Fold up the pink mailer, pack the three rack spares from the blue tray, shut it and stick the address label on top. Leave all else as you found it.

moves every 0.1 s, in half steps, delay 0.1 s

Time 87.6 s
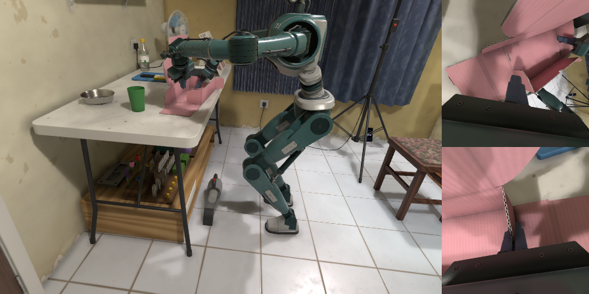C528 R469603626446584507514500599002e534538685 L459581543498581559567457561000e517528463

L458500469532450482500
L456504469532452482500
L451510476528458484500
L442522485523466487500
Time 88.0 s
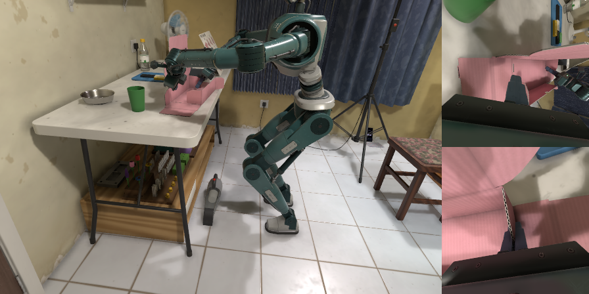C528 R469603626446584507514500599002e534538685 L449581535481565574531433567000e523534458

L434538502513478492500
L431548514506490497500e457524546
L442544519
L459532513
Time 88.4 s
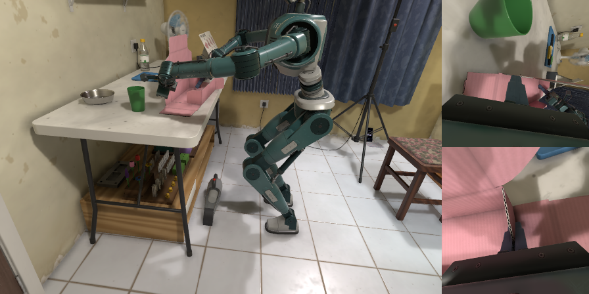C528 R469603626446584507514500599002e534538685 L435588536474559577519425564000e516539466

L481518506
hold
hold
hold
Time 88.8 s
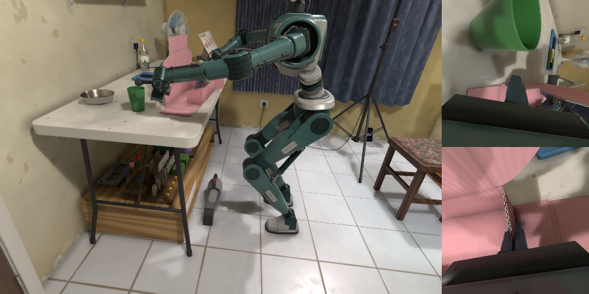C528 R469603626446584507514500599002e534538685 L432591537474559576519426564000e514541468

L499508510
L500512520
L504516530500502498500
L506518534
L516520530500502500500
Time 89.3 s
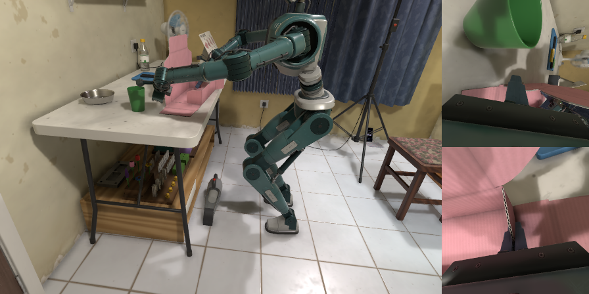C528 R469603626446584507514500599002e534538685 L433593541475559577519426564000e513542470

L525516523500502500500
L534512512
L537506510
L533506508
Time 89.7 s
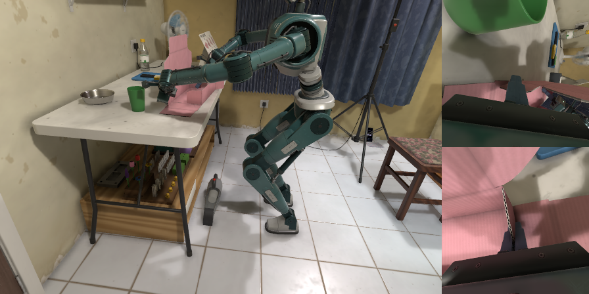C528 R469603626446584508514500599002e534538685 L439595545475559577520426564000e516542466

L525504507
L513504505
L502504502
hold
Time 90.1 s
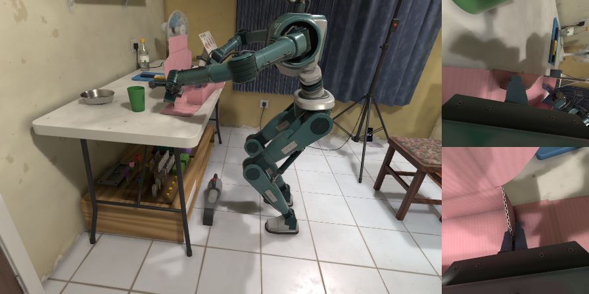C528 R469603626446584508514500599002e534538685 L444595546475559577520425564000e518542464

hold
L507504507
L518504514
L527504525e503488494
L530504533
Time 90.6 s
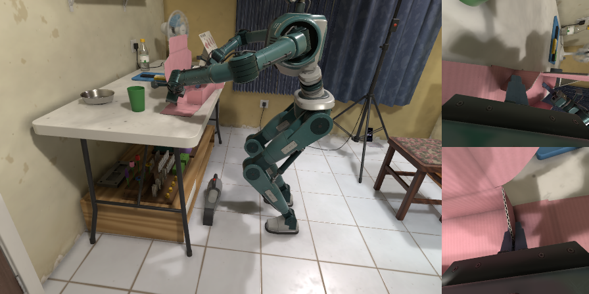C528 R469603626446584508514500599002e534538685 L447595548475559577520426564000e518541463

L527502541
L520504546
L510502549
L500502550
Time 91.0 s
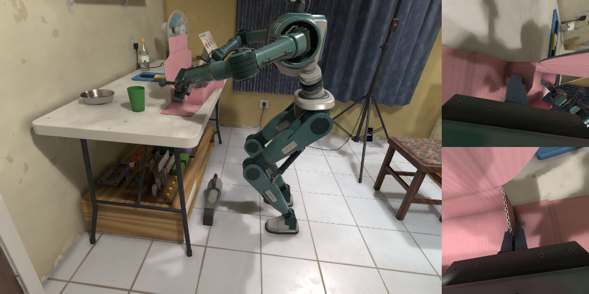C528 R469603626446584507514500599002e534538685 L452595556475559577520426564000e517539464

L486502550
L478502547
L478502535
L481502523
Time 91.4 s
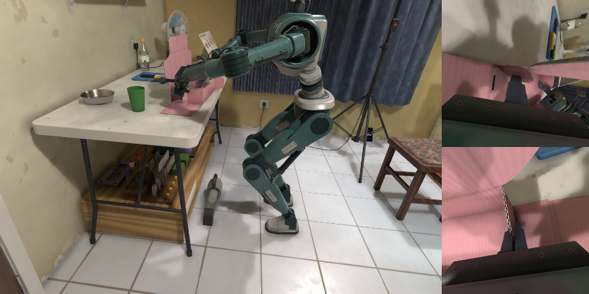C528 R469603626446584507514500599002e534538685 L449595566476559577520426564000e511540472

L485502512
hold
hold
hold
L503504490
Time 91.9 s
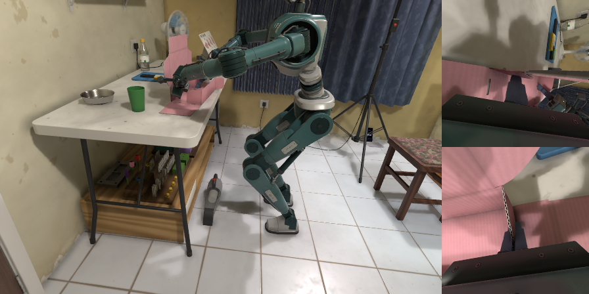C528 R469603626446584507514500599002e534538685 L448595568476559577520426564000e510540473

L511502476e513490478
L519502457
L519498441500500498500
L513496422498502496500
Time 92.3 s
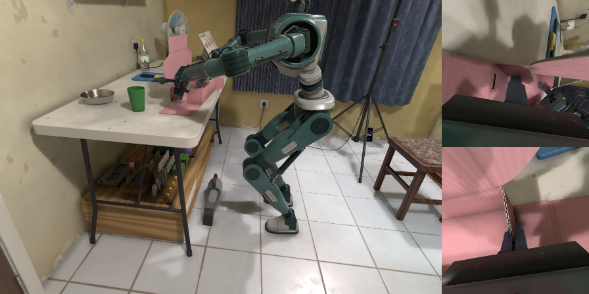C528 R469603626446584507514500599002e534538685 L451595561475559577520426564000e515539466

L503494409495504493500
L494492402490508487500e525484473
L492490402486514484500
L490490399481516480500
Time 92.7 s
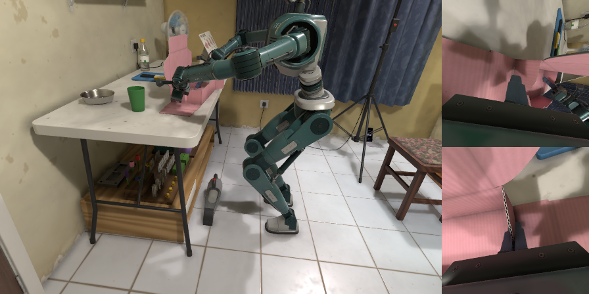C528 R469603626446584507514500599002e534538685 L451593541482564575518428567000e521536460

L491492396481516476500
L490490399481516476500
L491490406481516478500e474480521
L493492424484514482500
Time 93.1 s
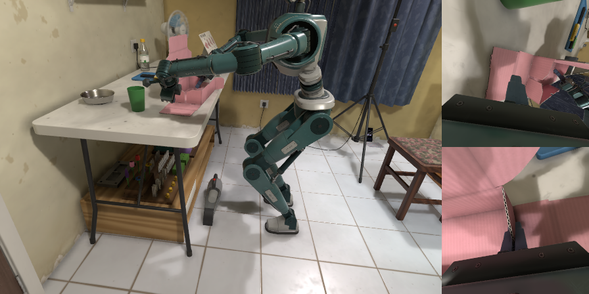C528 R469603626446584507514500599002e534538685 L450590519502575566516434574000e518533462

L493494446488510487500
L497500472
L497502492498502496500
hold
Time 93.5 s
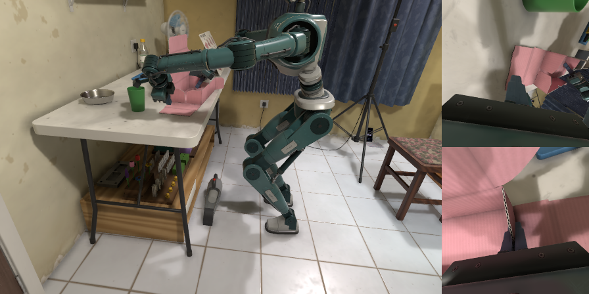C528 R469603626446584507514500599002e534538685 L449589510511578561515438577000e516532464

hold
hold
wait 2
L496504502
hold
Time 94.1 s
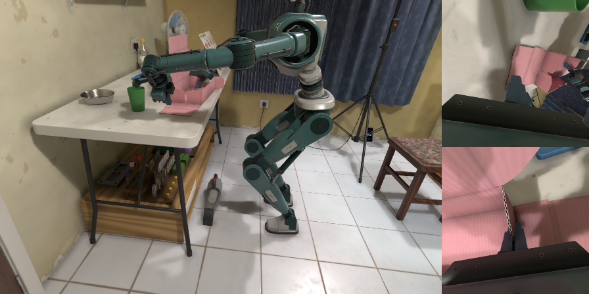C528 R469603626446584507514500599002e534538685 L449589510512579561515438577000e515532465

hold
hold
R504526502491498493500
R504520502483498496500
R504518502479498496500
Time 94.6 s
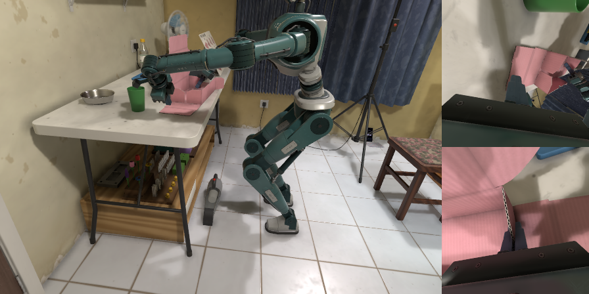C528 R469603626446584504514504599002e536538687 L449589510512579561515438577000e515532465

R504518500478498499500
R504518500478498499500
R504518500480498498500 L498502504
R504518500488498497500 L502510520
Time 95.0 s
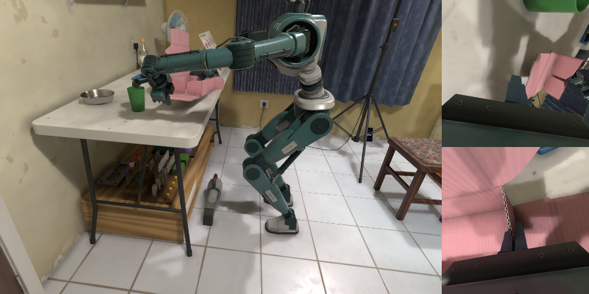C528 R469603626444583493513517598002e540539691 L449589510512579561515438577000e515532465

L507516537
L508508545
R504518498 L508496545
L505486540
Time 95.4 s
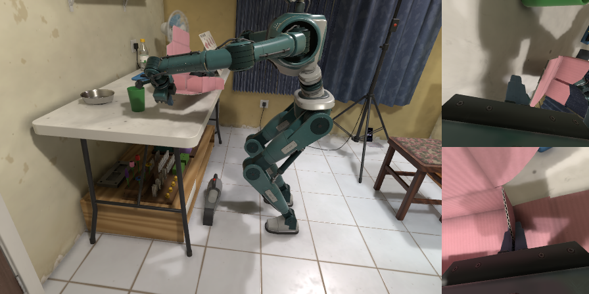C528 R469603626444582489513521597002e542539692 L450591517512579561515438577000e515532465

L504484532
L502488518
hold
R504518498505498495500
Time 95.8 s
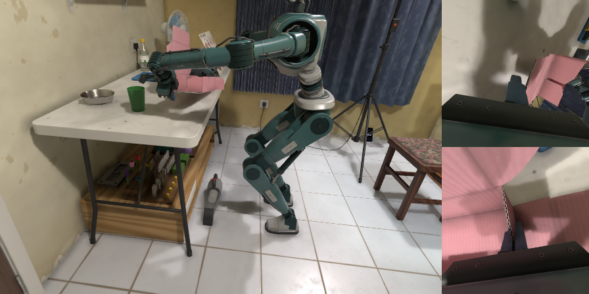C528 R469603626444582489513521597002e542539692 L451588523512579561515438577000e515531465

R504518498515500494500
R504508498521500491500
R506500497521500491500
R504498498519498492500
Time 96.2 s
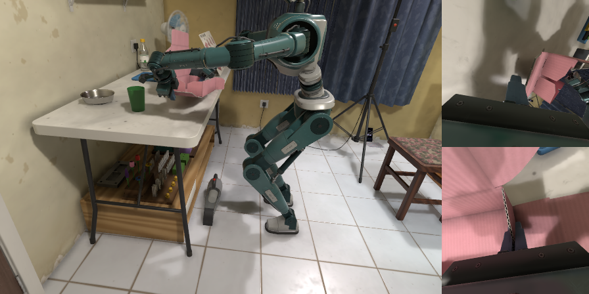C528 R469602626446584497513512598002e538539689 L451588523512579561515438577000e515531465

R500498498516498496500
R500500500510500499500
hold
hold
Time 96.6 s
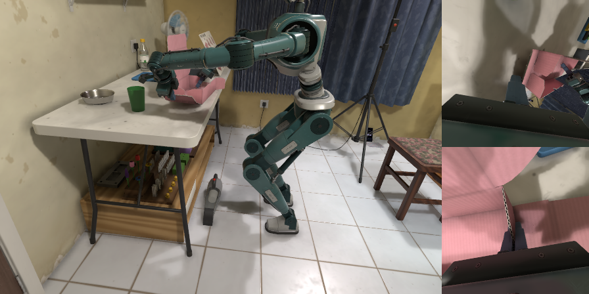C528 R469602626449586506513501599002e534538686 L451588523512579561515438577000e515531465

hold
hold
L502500500
R502504500 L502498500
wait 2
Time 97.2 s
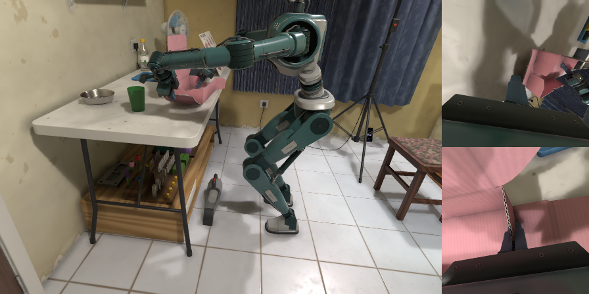C528 R470602626449586506513501599002e534538686 L452588523512579561515438577000e515531465

hold
L503498510
L505494522500500500516e496490502
L506480532
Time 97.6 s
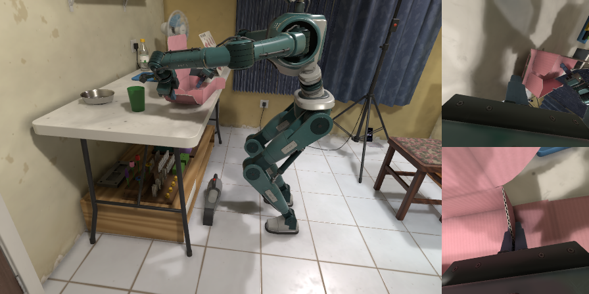C528 R470602626449586507513500599002e534538686 L452587525512579561515438577000e515531465

L507466537500500500534
L508462547
L511466555500500500540
L511476557500500500540
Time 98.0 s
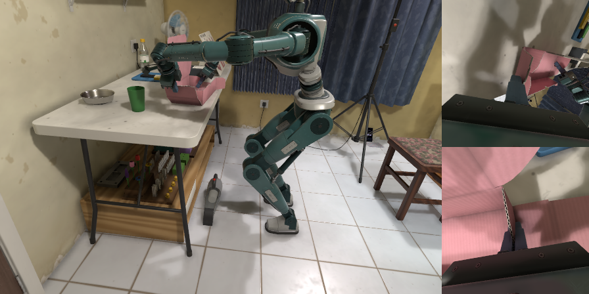C528 R470602626449586507514500599002e534538686 L454580534512579560515439577004e514527466

L511484557500500500540
L508496551502500500540
R500502500 L508504549504500500540e486496516
R500512500e498500496 L508512549506500499500
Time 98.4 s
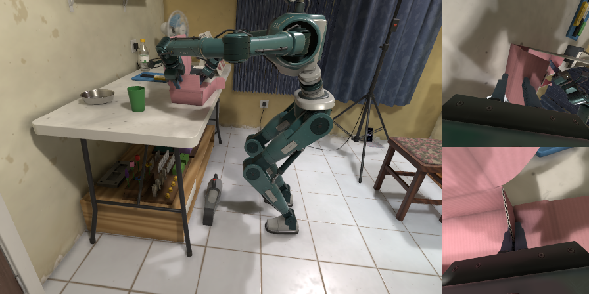C528 R470602626449586507513500599002e534538686 L456578544512578561515438577035e512527469

R500522500 L510518551504500500500
R500522500 L508524549498500500500
L505528544492500501500
L504528536480500502494
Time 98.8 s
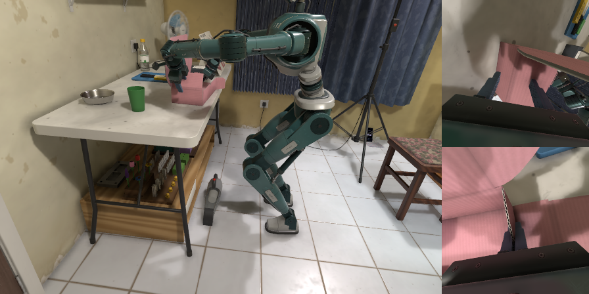C528 R469603626446584507514500599002e534538686 L458582555512579561515438577062e508528474

L503524526468500504485
L502522516463500507500
L501524506463500507494
L498526500463500507500
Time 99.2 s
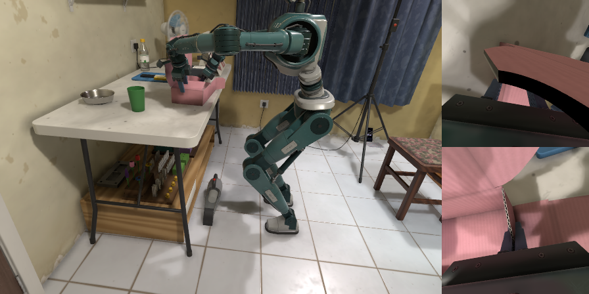C528 R469603626446584507514500599002e534538686 L459587559507591540517459590044e503522482

L498526498462500505500e480468549
L498526500462500505500
L498524500465500506500
L498526500466500506500
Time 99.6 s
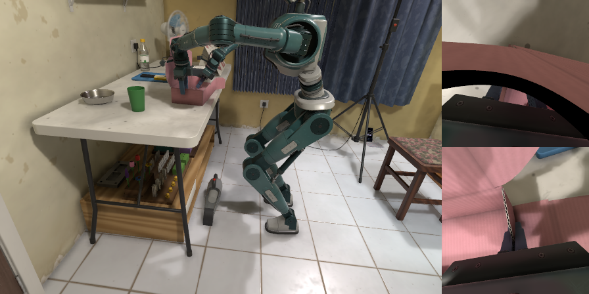C528 R469603626446584508514500599002e534538686 L459591559503599515519485597044e499517492

L498528498470500506500
L498532498481500512500
L497536494494500519494
L497534490503500522500
